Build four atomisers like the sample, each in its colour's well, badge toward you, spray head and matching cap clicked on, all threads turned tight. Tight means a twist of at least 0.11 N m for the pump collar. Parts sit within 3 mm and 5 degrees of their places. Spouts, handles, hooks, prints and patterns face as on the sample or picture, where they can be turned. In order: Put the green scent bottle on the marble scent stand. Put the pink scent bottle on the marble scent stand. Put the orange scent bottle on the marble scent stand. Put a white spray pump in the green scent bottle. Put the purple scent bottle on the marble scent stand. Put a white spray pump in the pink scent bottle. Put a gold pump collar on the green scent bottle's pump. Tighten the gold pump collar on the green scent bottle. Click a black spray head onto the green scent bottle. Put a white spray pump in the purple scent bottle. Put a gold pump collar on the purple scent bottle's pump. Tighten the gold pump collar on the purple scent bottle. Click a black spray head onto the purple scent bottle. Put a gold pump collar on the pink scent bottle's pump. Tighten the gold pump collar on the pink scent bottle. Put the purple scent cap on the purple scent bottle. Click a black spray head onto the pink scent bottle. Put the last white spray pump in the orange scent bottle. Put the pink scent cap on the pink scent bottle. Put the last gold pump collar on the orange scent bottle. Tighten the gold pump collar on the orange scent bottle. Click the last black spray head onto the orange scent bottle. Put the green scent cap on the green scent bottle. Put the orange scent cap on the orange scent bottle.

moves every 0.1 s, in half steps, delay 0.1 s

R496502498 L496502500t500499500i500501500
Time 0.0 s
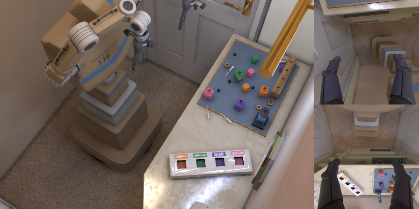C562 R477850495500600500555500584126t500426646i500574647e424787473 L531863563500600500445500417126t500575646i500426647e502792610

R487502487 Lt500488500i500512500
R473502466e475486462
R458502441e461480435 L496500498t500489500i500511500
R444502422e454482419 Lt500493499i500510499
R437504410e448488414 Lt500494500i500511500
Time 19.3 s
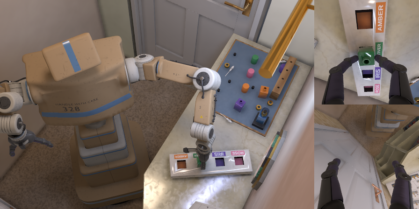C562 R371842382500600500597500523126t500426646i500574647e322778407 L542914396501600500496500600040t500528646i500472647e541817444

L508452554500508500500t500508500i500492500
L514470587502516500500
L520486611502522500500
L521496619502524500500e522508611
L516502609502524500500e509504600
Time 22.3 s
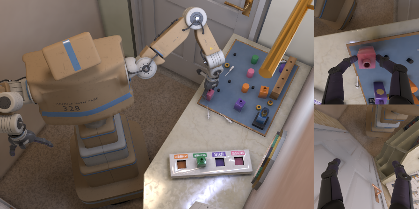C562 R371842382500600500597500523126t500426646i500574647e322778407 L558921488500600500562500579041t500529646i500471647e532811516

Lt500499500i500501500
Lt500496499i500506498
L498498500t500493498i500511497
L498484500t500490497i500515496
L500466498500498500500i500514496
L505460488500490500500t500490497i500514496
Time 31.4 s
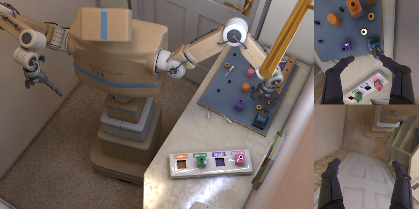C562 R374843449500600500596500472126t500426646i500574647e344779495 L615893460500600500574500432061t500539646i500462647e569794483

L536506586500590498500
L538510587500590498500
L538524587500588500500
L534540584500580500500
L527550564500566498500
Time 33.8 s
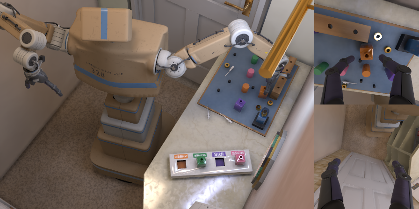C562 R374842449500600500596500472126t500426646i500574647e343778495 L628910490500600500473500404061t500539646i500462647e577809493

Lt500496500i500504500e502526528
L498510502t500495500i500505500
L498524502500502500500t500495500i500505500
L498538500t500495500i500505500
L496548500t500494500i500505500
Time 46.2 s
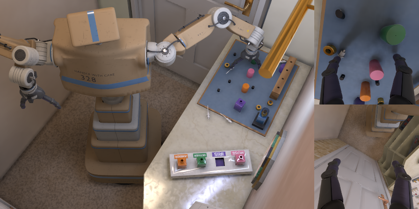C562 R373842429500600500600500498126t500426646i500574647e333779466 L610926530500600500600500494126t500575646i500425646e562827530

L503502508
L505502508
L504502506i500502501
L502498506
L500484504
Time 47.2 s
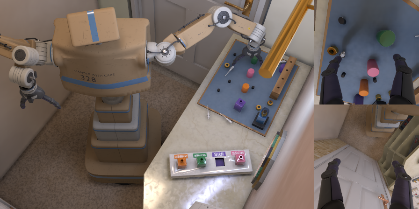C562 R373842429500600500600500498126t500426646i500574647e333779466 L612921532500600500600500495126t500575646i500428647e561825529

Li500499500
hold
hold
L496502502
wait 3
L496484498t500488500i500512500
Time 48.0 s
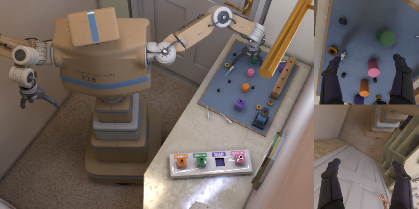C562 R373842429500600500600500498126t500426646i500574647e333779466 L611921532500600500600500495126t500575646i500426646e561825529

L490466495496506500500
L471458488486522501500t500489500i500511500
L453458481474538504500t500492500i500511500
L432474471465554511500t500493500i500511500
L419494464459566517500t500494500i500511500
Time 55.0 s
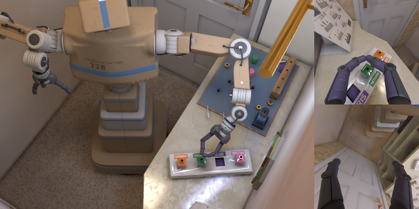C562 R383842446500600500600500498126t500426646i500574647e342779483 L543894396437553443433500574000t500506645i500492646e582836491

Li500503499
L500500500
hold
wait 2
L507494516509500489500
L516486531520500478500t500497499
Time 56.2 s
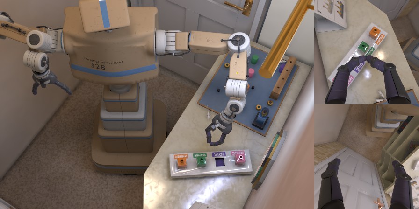C562 R383842446500600500600500498126t500426646i500574647e342779483 L552889409469591472433500575000t500505645i500492646e578822486

L532496556546500448500
L523512540532500466500
L512522523517500483500t500498499i500503499
L505518512
L500508506502500498500
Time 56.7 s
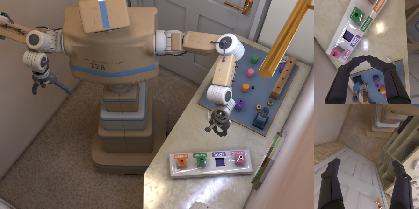C562 R383842446500600500600500498126t500426646i500574647e342779483 L559891420500600500433500574000t500506645i500492646e565806473

hold
hold
L501510516498514502500
L506522532496532504500t500503500i500498500
L509532545495554508500t500512501i500490501
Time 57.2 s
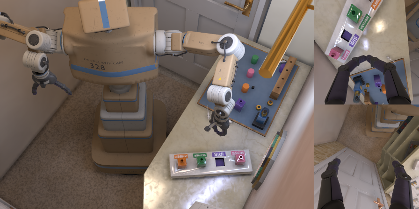C562 R383843446500600500600500498126t500426646i500574647e342779483 L559892422499600499439500579000t500506645i500492646e566807474

L510536553495572510500t500517501i500485501
L510538555495582514500t500515500i500486500
L510536551499582514500i500491500e526532532
L510536549501586514500
L509534545503586514500
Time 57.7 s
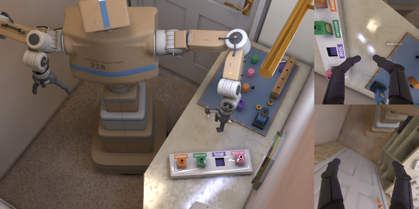C562 R383842446500600500600500498126t500426646i500574647e342779483 L562902435487599501503500600030t500524646i500477646e576815486

L509532543505584514500
L507532546507586514500
L507530546509584513500
L507532544511584511500
L507534548513586509500
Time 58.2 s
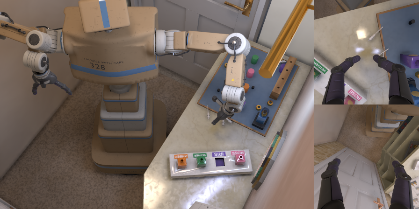C562 R383842446500600500600500498126t500426646i500574647e342779483 L564910448482596520572499569031t500524646i500477647e575816483

L505534548513584507500
L506536552514584505500
L506538554514580503500
L505532546510562501500
L505524536506542500500
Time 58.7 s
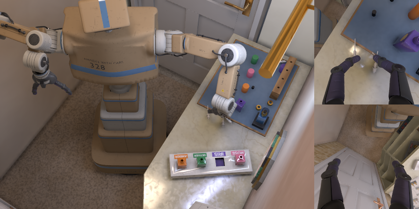C562 R383842446500600500600500498126t500426646i500574647e342779483 L567920461500592540600500501031t500524646i500477647e568814471

L502514522504520500500
hold
L498502502500500500500
hold
hold
B506503500
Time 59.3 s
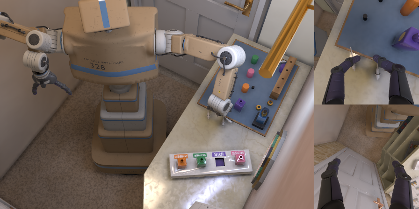C562 R383842446500600500600500498126t500426646i500574647e342779483 L568922465506590542599500487031t500524646i500477647e567815468

B517507500
B526510500
B531512500
B531512500
B524509500
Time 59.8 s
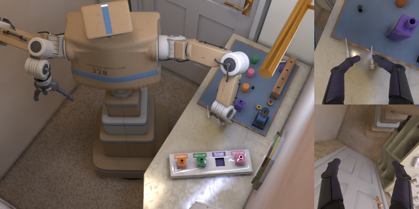C562 R386843436500600500600500498126t500426646i500574647e346779473 L571922455505590542599500487031t500524646i500477647e571815458

B513505500
hold
hold
L498500502
hold
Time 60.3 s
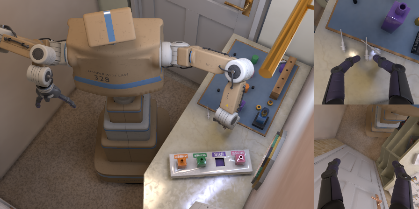C562 R389842430500600500600500498126t500426646i500574647e348778467 L573922449505591542599500487031t500524646i500477647e574815453

hold
hold
hold
hold
hold
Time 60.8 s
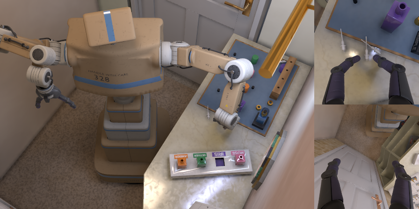C562 R389842430500600500600500498126t500426646i500574647e348779467 L573922448505590542599500487031t500524646i500477647e573815452

L498510502t500498500i500502500
L498520502t500496500i500505500
L500534502
L500542502t500496500i500505500
L500536502t500496500i500505500
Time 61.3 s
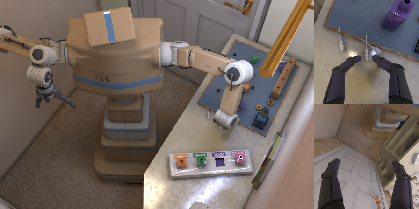C562 R389842430500600500600500498126t500426646i500574647e348779467 L573926448505590542599500487025t500521646i500480647e573818451

L498524500t500496500i500505500
L498512502t500496500i500505500
Lt500496500i500505500
L500504502t500496500i500505500
L500500502t500496500i500505500
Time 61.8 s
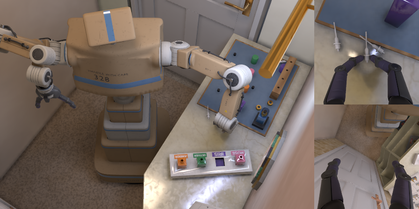C562 R389842430500600500600500498126t500426646i500574647e348779467 L573931448505590542599500487014t500515646i500485647e573822448

L500484500t500496500i500506500
L498464498496500500500t500499500i500502499
L489452489486504501500t500496498i500506497
L480446475474508504500t500493497i500511495
L469440456457512509500t500492496i500513494
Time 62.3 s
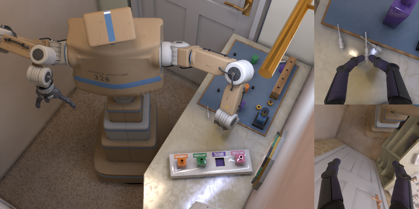C562 R389842430500600500600500498126t500426646i500574647e348779467 L573924447505592538599500486009t500513646i500488647e574816453

L459436437439518513500
L455444433431520517500t500491497e535484624
L455452433429520519500e516478611
L455452433428520523500e501474602
L453450429424522530500e501492600
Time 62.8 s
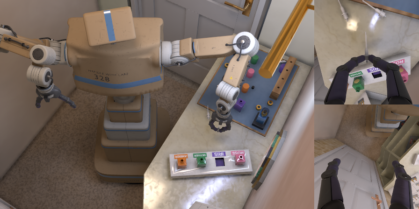C562 R389842430500600500600500498126t500426646i500574647e348778467 L563910430495599485596500471006t500512646i500489646e582809482

L450446421418524534500
L450444415419524538500
L454446413427520537500
L458458417438518533500
L465478434456512523500
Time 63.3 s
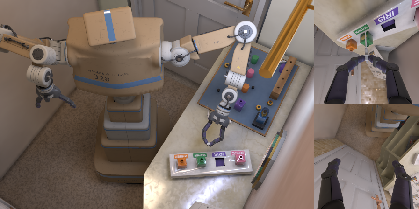C562 R389842430500600500600500498126t500426646i500574647e348779466 L549895407461562432587501451006t500512646i500489646e586818499

L477506462475506514500
L487518481486504507500
L496514494
hold
L500502502500498500500
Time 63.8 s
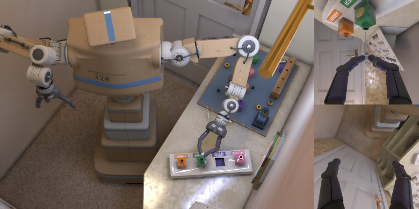C562 R389842430500600500600500498126t500426646i500574647e348779467 L543894397450540423584500445006t500512646i500489646e589830493

L498500502
hold
hold
L498508502492496503500
L496518504486492503500
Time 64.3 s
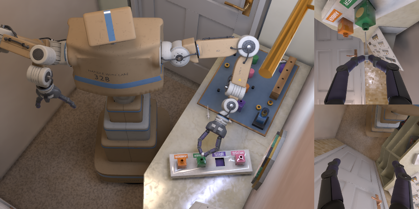C562 R389842430500600500600500498126t500426646i500574647e348779467 L543894397450540423584500446006t500512646i500489646e589830493

L498530504490492503500
L498538502
L498544502
L498542502
L498538502
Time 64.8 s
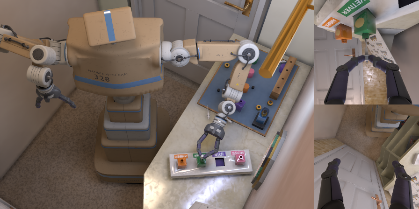C562 R389842430500600500600500498126t500426646i500574647e348779467 L543901397453534419586499450006t500512646i500489646e590837490

L498528502t500491496i500511496
L498522502
L498520502
L496514502
L498510502
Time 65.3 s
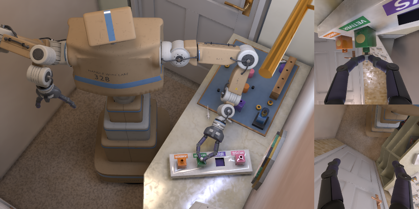C562 R389842430500600500600500498126t500426646i500574647e348779467 L543909397453534419586499450006t500512646i500489647e590843487

hold
hold
hold
Lt500496498i500506498
L498494502t500500499i500501500
L498474502t500502500i500498500
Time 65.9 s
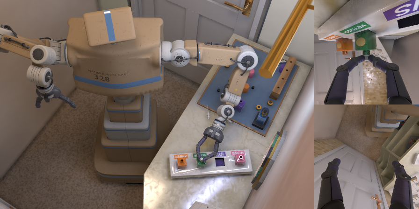C562 R389842430500600500600500498126t500426646i500574647e348779467 L543910397453534419586499450007t500512646i500489647e590844487

L500456506500500498500t500504500i500496500
L512454523506502496500t500510500i500489499
L529462544513502491500t500522500i500477499
L549476571523504484500t500522500i500477500
L565490594533506480500
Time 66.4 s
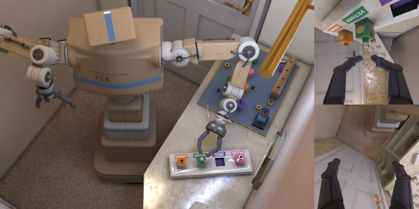C562 R389842430500600500600500498126t500426646i500574647e348779467 L546901402454540421586498449028t500523646i500479646e589831493

L572498605540506475500
L574502605544506471500
L572504603548508468500
L572504603548508468500
L574504605550506468500
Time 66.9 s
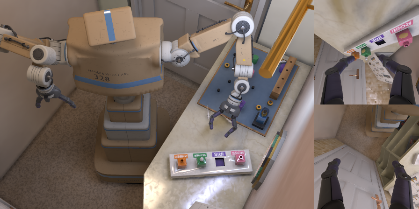C562 R389842430500600500600500498126t500426646i500574647e348779466 L565901429465575444583497444060t500538646i500462647e579803502

L574504607550506466500
L572506603546506467500
L574508603544506469500
L571516599540506473500
L563524590532504478500
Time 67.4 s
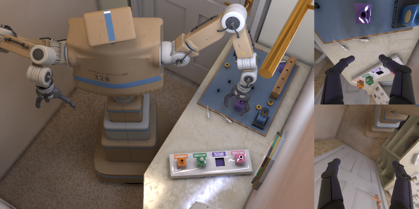C562 R389843430500600500600500498126t500426646i500574647e348779466 L585902457488598482579499439060t500539646i500462647e568788495

L543534563521502484500
L525538538511502489500
L509526517
L500510506502500498500
hold
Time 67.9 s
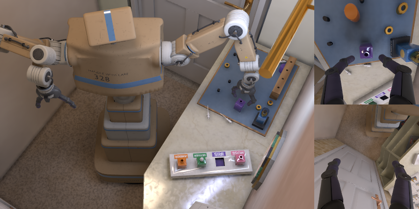C562 R389842430500600500600500498126t500426646i500574647e348779467 L596909472500600499578500437060t500539646i500462647e571791489

hold
L498514502t500495500i500505500
L498530504502502500500
L500542504t500495500i500505500
L498548502t500495500i500505500
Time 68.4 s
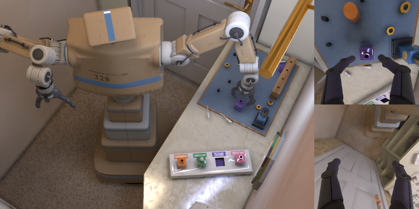C562 R389842430500600500600500498126t500426646i500574647e348779466 L596913472500600500578500437054t500535646i500465647e573793488

L498540502t500495500i500505500
L498526502t500495500i500505500
L498512500t500495500i500505500
Lt500495500i500505500
L498500502t500495500i500505500
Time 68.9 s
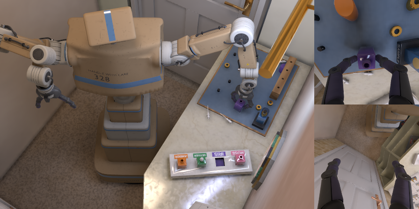C562 R389842430500600500600500498126t500426646i500574647e348779466 L596921472500600501577501437041t500528646i500471647e578800487

Lt500499500i500502500
Lt500496499i500507498
L498498502t500493498i500512497
L498480500t500491497i500514496
L500460496i500513496
L500448478500506500500t500490497i500514496e469460490
